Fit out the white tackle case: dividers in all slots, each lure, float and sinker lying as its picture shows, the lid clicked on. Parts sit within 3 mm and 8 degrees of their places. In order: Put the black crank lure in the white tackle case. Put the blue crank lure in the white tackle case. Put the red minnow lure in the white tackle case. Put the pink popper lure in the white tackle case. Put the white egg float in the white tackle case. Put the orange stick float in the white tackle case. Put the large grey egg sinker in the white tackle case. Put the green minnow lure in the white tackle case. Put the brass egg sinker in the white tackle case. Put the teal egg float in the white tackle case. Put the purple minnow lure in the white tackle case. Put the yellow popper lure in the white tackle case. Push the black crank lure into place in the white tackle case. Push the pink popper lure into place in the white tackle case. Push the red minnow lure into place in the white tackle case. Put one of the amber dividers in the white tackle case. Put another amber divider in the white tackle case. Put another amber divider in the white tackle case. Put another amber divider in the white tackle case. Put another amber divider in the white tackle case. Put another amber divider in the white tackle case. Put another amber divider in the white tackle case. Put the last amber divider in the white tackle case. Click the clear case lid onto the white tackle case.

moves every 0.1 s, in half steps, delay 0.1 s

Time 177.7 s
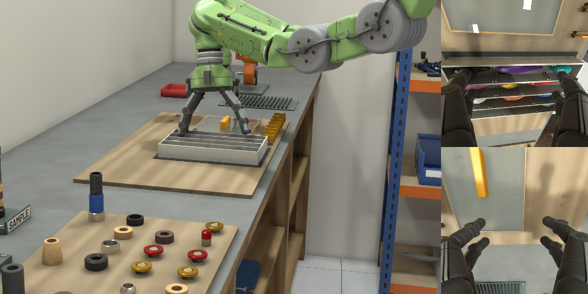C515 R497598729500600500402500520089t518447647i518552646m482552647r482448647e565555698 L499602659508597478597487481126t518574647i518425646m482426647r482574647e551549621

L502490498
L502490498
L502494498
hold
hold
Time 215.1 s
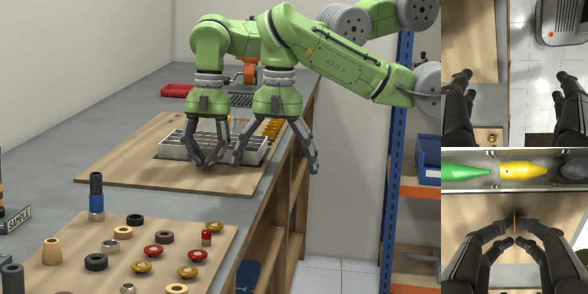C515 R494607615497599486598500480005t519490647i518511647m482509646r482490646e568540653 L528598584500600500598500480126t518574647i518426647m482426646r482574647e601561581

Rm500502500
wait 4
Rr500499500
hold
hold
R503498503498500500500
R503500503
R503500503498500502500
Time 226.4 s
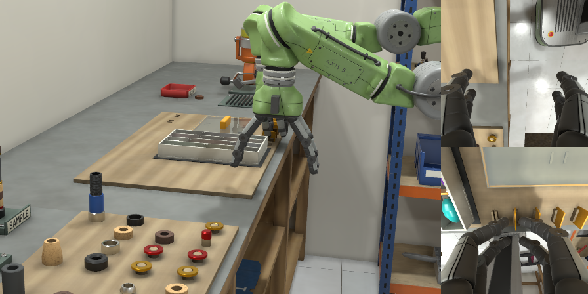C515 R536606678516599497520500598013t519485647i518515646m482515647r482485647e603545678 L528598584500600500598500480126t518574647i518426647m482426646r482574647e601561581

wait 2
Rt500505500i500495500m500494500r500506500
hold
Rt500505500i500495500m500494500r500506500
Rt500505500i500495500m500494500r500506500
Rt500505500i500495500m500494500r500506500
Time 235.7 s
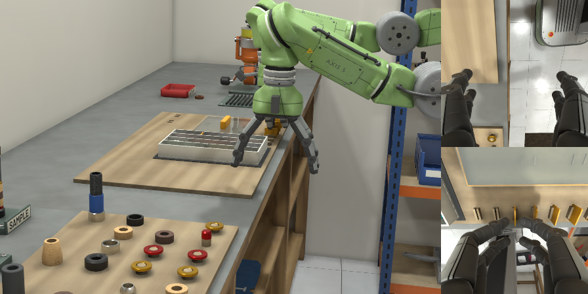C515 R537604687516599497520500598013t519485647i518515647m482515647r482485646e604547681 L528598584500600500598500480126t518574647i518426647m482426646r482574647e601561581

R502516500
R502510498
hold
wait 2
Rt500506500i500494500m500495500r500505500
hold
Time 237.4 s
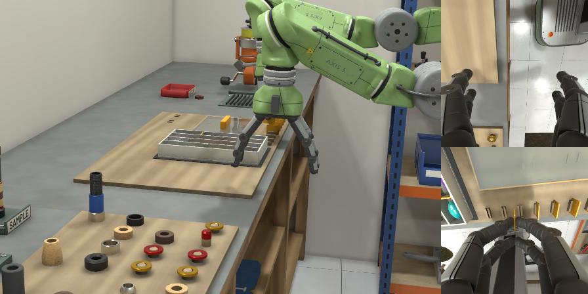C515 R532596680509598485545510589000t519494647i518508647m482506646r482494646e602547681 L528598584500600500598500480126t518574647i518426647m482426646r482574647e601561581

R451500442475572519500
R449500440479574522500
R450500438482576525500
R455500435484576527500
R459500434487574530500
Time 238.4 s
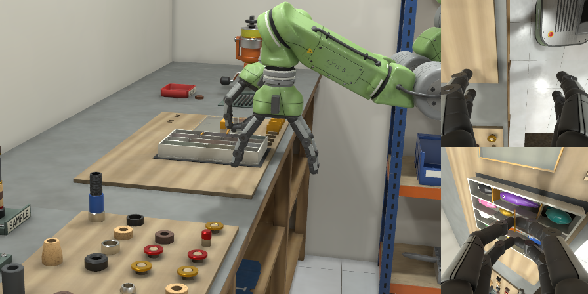C515 R506597649444582493582555488000t519494647i518508647m482506646r482494646e612570673 L528598584500600500598500480126t518574647i518426647m482426646r482574647e601561581

R492510490501512506500
R498504498499504504500
hold
hold
hold
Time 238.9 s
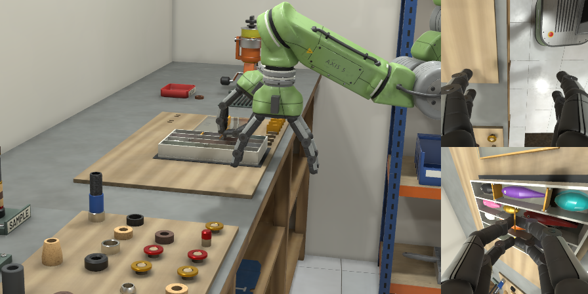C515 R505598648441580496580558483000t519494647i518508647m482506646r482494646e613571672 L528598584500600500598500480126t518574647i518426647m482426646r482574647e601560581

R502502500t500510495i500484493m500488494r500512494
R502506500t500513494i500481491m500485492r500515492
R502508500m500484492
R502506498
R504504499t500512494
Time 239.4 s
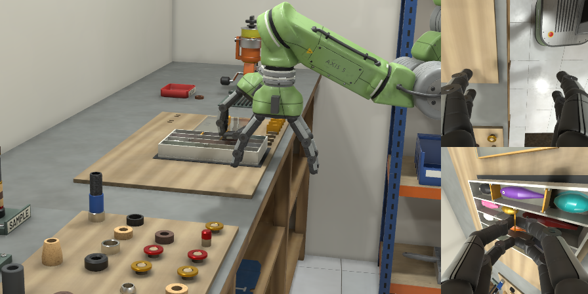C515 R505600648440580496580558483000t519495647i518507647m482505646r482495646e613572673 L528598584500600500598500480126t518574647i518426647m482426646r482574647e601560581

R504502501500500498500
R500498502497500487500
R493494503494500472500
R489494502493500464500
R489494502491500463500
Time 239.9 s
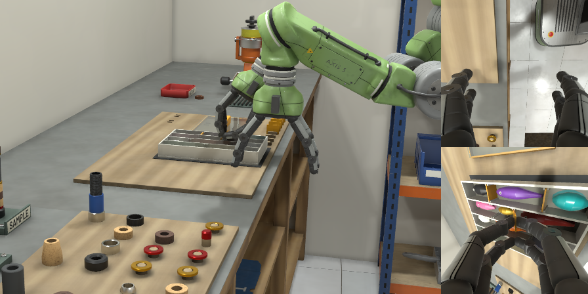C515 R504600648455589493588543482000t519495647i518508647m482505646r482495646e603568671 L528598584500600500598500480126t518574647i518426647m482426646r482574647e601560581

R489494504491500463500
R489496504491500463500
R489498504491500463500
R489500502493500466500
R491502502493500474500
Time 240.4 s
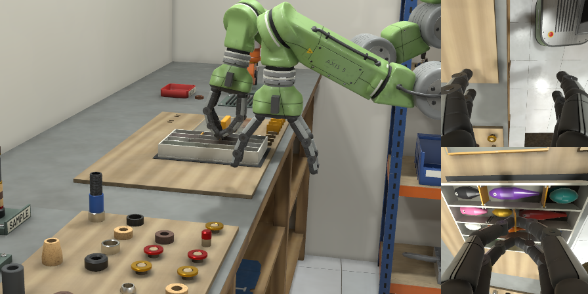C515 R502600649488598487598509480000t519495647i518508647m482505646r482495646e584556670 L528598584500600500598500480126t518574647i518426647m482426646r482574647e601561581

R495502503496500483500
R500500502498500491500
hold
hold
R502506500t500511495i500482492m500486494r500513494e502490500
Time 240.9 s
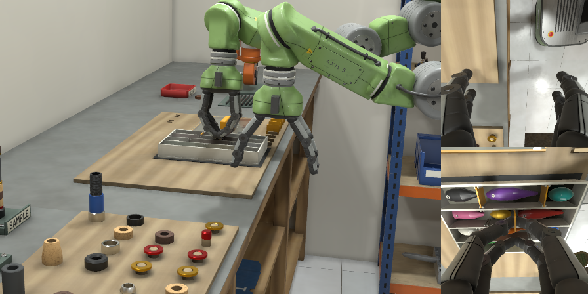C515 R501600649496599485598501480000t519495647i518508647m482505646r482495646e579552670 L528598584500600500598500480126t518574647i518426647m482426646r482574647e601560581

R502514500t500509496i500485493m500489495r500510495
R502512500t500507496i500487494m500491496r500508496
Rt500507497i500488495m500492497r500507497
Rt500506497i500489495m500493497r500506497
Ri500490496m500494497
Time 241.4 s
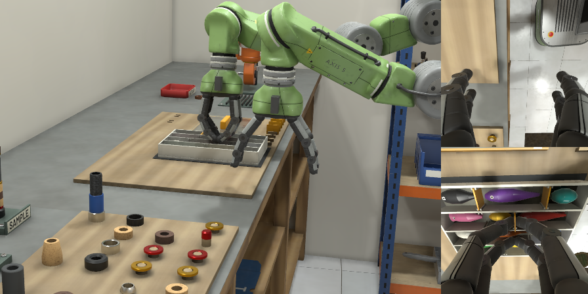C515 R501602649496599485598501480000t519494647i518508647m482506646r482494646e579552670 L528598584500600500598500480126t518574647i518426647m482426646r482574647e601560581

Rt500504498i500493497m500496498r500504498
Rt500502499i500498499m500499499r500502499
Rt500499500i500501500m500501500r500499500
Rt500499500i500501500m500501500
Rt500498500i500501500m500502500r500498500
Rt500498500i500502500m500502500r500498500
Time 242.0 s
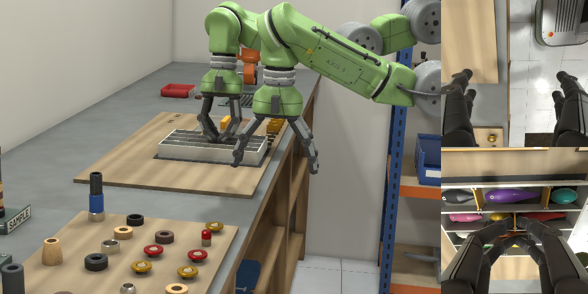C515 R501602649496599485598501480001t519492647i518510648m482508646r482492646e579552670 L528598584500600500598500480126t518574647i518426647m482426646r482574647e601560581

Rt500494500i500505500m500505500r500494500
Rt500493499i500506499m500506500r500494500
Rt500495499i500504499
hold
R502496500
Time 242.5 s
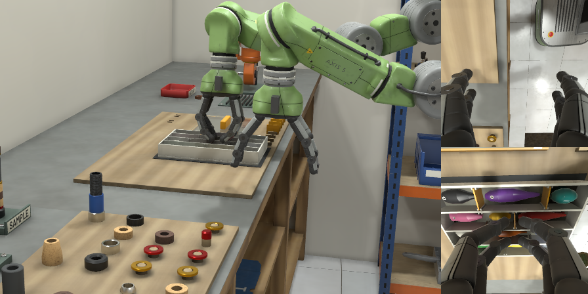C515 R501602649496599485598501480014t519485646i518515647m482514646r482486646e579552670 L528598584500600500598500480126t518574647i518426647m482426646r482574647e601560581

R503484503500498500500
R509472508500492500500
R525476528500472500500
R544486550500450500500
R560494572500432498500
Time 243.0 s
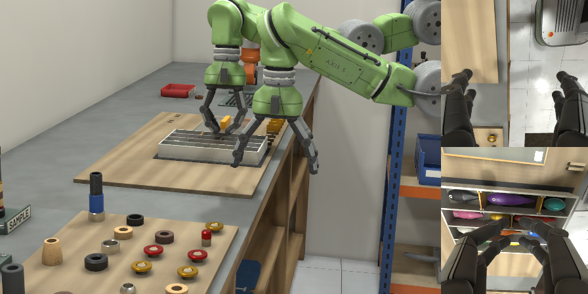C515 R506598655499599484600501500014t519485646i518515647m482514646r482485646e583550673 L528598584500600500598500480126t518574647i518426647m482426646r482574647e601560581

R570496585500418498500i500499500
R575498588500410498500
R577500590500408498500
R577500590500410498500
R573500587500412498500
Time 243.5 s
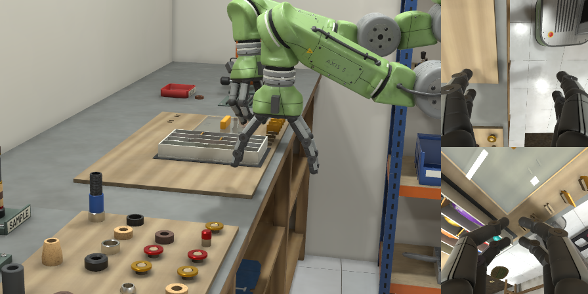C515 R526598679511599489569501573013t519485646i518514647m482514646r482485646e595545680 L528598584500600500598500480126t518574647i518426647m482426646r482574647e601560581

R566500575502422498500e540478513
R556498563502434498500e535492508
R543498548502450498500e525500505
R530500533500466498500e516504503
R515500517500482498500
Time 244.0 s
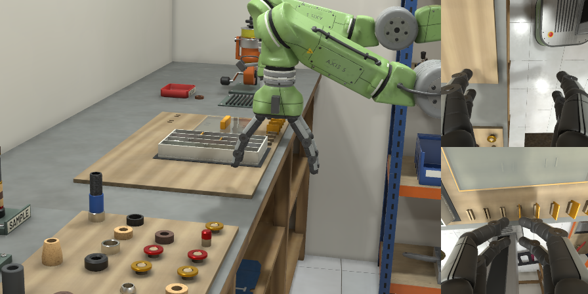C515 R539597695515599496520500598013t519485646i518514647m482514646r482485646e605543683 L528598584500600500598500480126t518574647i518426647m482426646r482574647e601560581

hold
hold
hold
R504512499500502500500
R504526499500504500500
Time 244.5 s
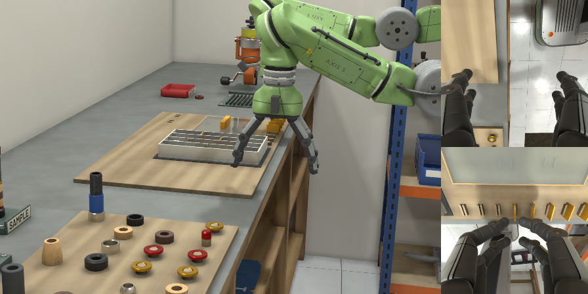C515 R539599695516599497518500598013t519485646i518514647m482514646r482485646e605544683 L528598584500600500598500480126t518574647i518426647m482426646r482574647e601560581

R502528500500504500500
R500524500
R502520500
R502516498
R502510498
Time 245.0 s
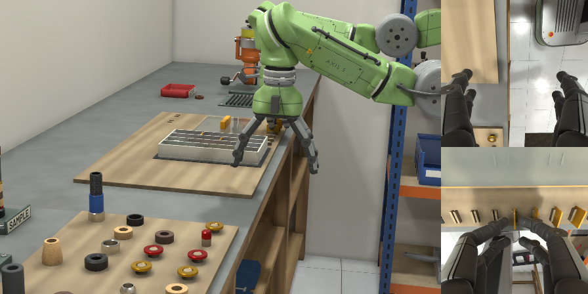C515 R539605695516599497520500598013t519485646i518514647m482514646r482485646e605548683 L528598584500600500598500480126t518574647i518426647m482426646r482574647e601560581

hold
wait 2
Rt500504500i500495500m500495500r500504500
hold
Rt500504500i500495500m500495500r500504500
Rt500504500i500494500m500495500r500504500
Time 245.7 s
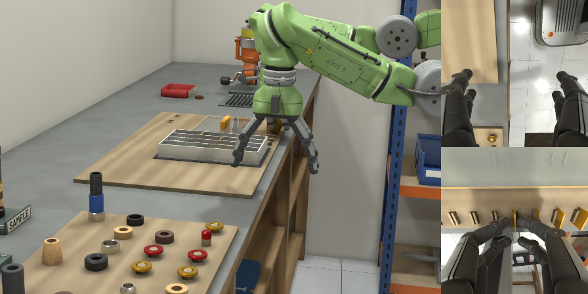C515 R539606695516599497520500598005t519489646i518510647m482510646r482489646e605548683 L528598584500600500598500480126t518574647i518426647m482426646r482574647e601560581

Rt500504500i500495500m500495500r500504500
Rt500504500i500495499m500495500r500504500
R502492500t500504500i500500499r500504500
R502480500t500502499i500495498m500497498r500502499
R500466498t500504498i500489496m500492496r500507497
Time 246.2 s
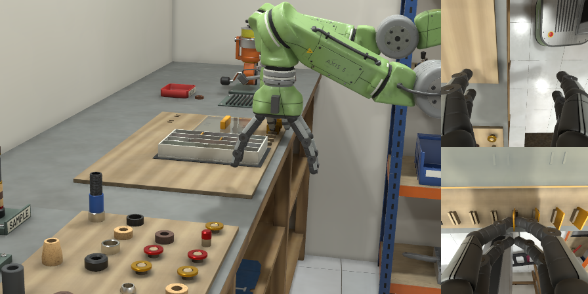C515 R539604696516599497520500598000t519493647i518508647m482506647r482492647e605547683 L528598584500600500598500480126t518574647i518426647m482426646r482574647e601560581

R501452496500502502500i500488495r500508496
R492454482495516503500t500506497m500492496
R477474454487538505500i500491496
R466492429479556510500
R458498417477568513500
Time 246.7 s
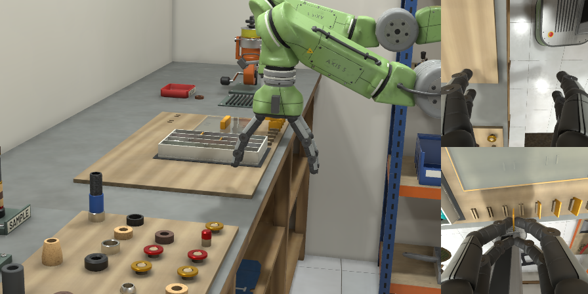C515 R536596688511599488539507592000t519492646i518506647m482505646r482493646e604547682 L528598584500600500598500480126t518574647i518426647m482426646r482574647e601560581

R449500411476574517500
R435500410477576522500
R442500408482574525500
R468500403486574528500
R481500400487574530500
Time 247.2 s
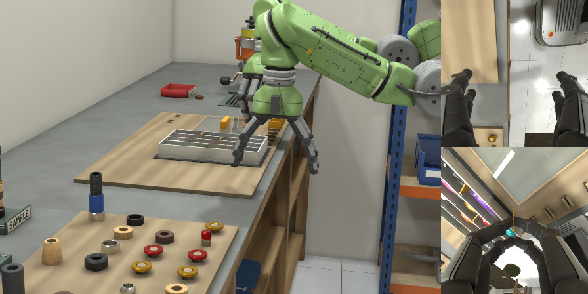C515 R520596663479594473583532545000t519492646i518506647m482505646r482493646e609564678 L528598584500600500598500480126t518574647i518426647m482426646r482574647e601560581

R476500403491574533500
R467500413494568529500
R468500428497556526500
R475504446500540520500
R485512466499524512500
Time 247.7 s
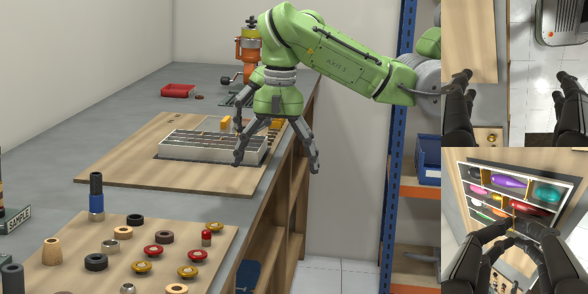C515 R512597640443582493582556488000t519492646i518506647m482505646r482493646e615570672 L528598584500600500598500480126t518574647i518426647m482426646r482574647e601560581

R496512483499512506500
hold
hold
hold
hold
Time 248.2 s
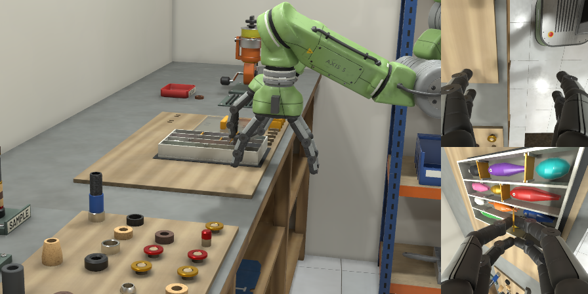C515 R511598638441581496580558484000t519492646i518506647m482505646r482493646e615571671 L528598584500600500598500480126t518574647i518426647m482426646r482574647e601560581

R500504500t500509496i500487494m500488494r500512494
R502508500502498498500t500512494i500483492m500484492r500515492
R504508501
R502506500r500515493
hold
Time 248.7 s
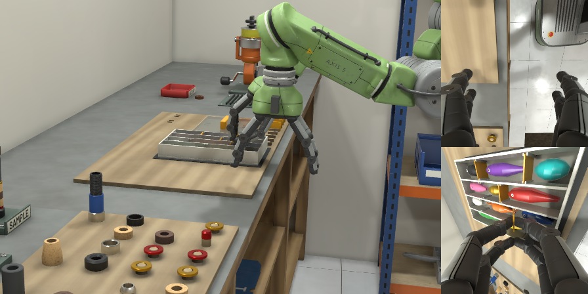C515 R511600638442581496581557485000t519493646i518506647m482504646r482494646e615571671 L528598584500600500598500480126t518574647i518426647m482426646r482574647e601560581

R502500500498500498500
R500496500497500485500
R495494503494500472500
R491492504491500465500
R489492502491500463500
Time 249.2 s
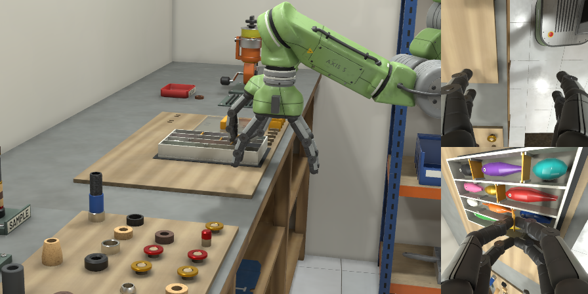C515 R511600638453588493588545483000t519493646i518506647m482504646r482493646e606567669 L528598584500600500598500480126t518574647i518426647m482426646r482574647e601560581

R489494502492500461500
R489496504492500461500
R489498504491500463500
R489498504493500468500
R491500504493500474500
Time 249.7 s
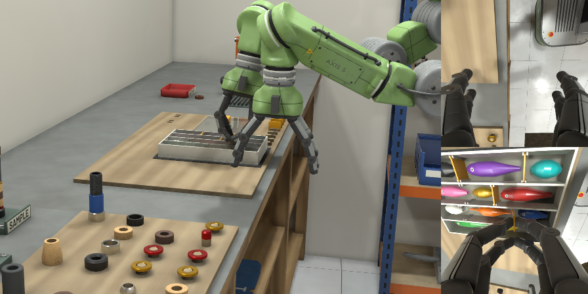C515 R508600638490598486598508481000t519493646i518506647m482504646r482493646e587557666 L528598584500600500598500480126t518574647i518426647m482426646r482574647e601560581

R495500503496500481500
R500500502
hold
hold
hold
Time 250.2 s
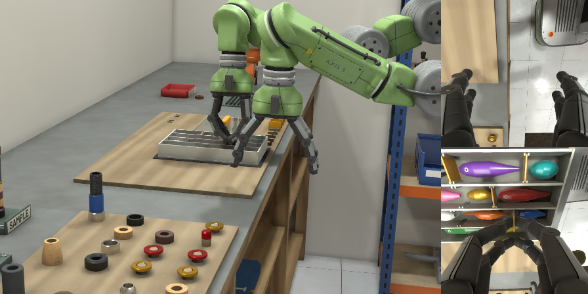C515 R507600639498599485598499481000t519493646i518506647m482504646r482493646e582553666 L528598584500600500598500480126t518574647i518426647m482426646r482574647e601560581

R502504500t500510496i500484493m500486494r500514494
R502512500t500508497i500487494m500489495r500511495
R502514500t500507497i500489495m500491496r500509496
R502512500t500506498i500491496m500492497r500508497
R502506500t500505497i500492496m500493496r500507497
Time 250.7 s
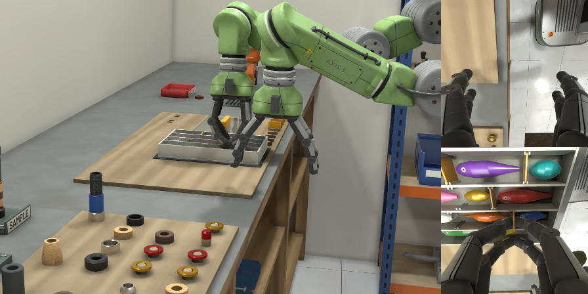C515 R507603639498599485598499481000t519493646i518506647m482505646r482493646e583554666 L528598584500600500598500480126t518574647i518426647m482426646r482574647e601560581

Rt500505498i500492497m500494497r500506498
Ri500493497
Rt500504498m500494498r500505498
Rt500503499i500495498m500496499r500504499
Rt500501499i500498499m500498499r500501499
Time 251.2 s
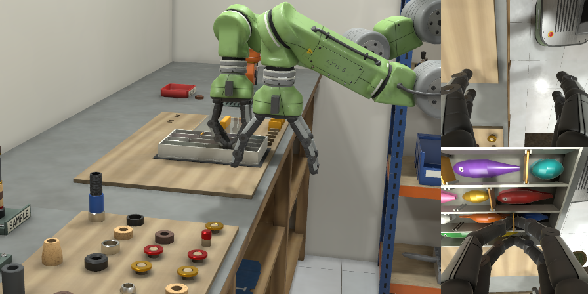C515 R507603638498599485598499481000t519492647i518506647m482505647r482493647e583555666 L528598584500600500598500480126t518574647i518426647m482426646r482574647e601560581

Rt500499500i500501500m500500499r500499500
Rt500499500i500501500m500501500r500499500
Rt500498500i500502500m500502500r500498500
Rt500498500i500502500m500503500r500498500
Rt500495500i500507500m500507500r500495500
Ri500507499m500507500
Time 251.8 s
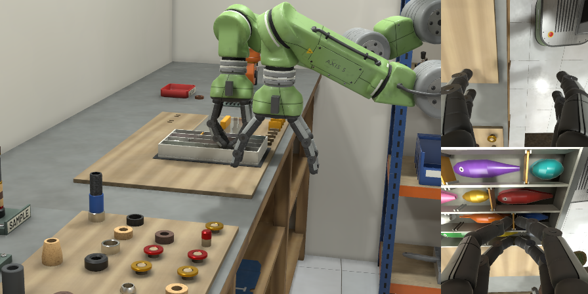C515 R507603639498599485598499481006t519488647i518510647m482509646r482489647e583555666 L528598584500600500598500480126t518574647i518426647m482426646r482574647e601560581

Ri500505499
Rm500503500r500498500
hold
R502488500
R502478500
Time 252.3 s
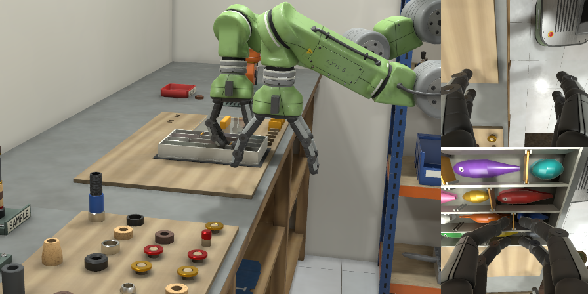C515 R507601639498599485598499481014t519485647i518515647m482515646r482485647e582554666 L528598584500600500598500480126t518574647i518426647m482426646r482574647e601560581

R502474500
R502476500
R502484500
hold
hold
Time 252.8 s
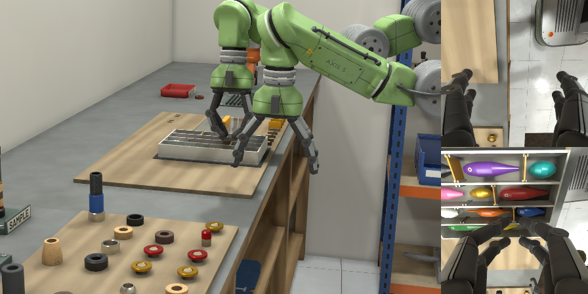C515 R507598638498599485598499481014t519485647i518515647m482515646r482485647e582553666 L528598584500600500598500480126t518574647i518426647m482426646r482574647e601560581

R509500514500492500500
R518500530500480500500
R527498547500468500500
R534498562500456500500
R544500579500444500500
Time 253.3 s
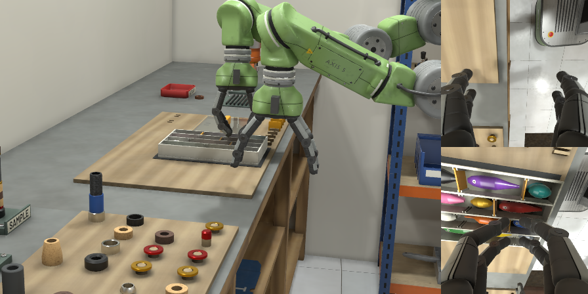C515 R513598650502599485600500510014t519485647i518515647m482515646r482485647e586553670 L528598584500600500598500480126t518574647i518426647m482426646r482574647e601560581

R552500593500436500500
R552498599500432500500
R554498602500428498500
R556500602500426498500
R556500600500428500500
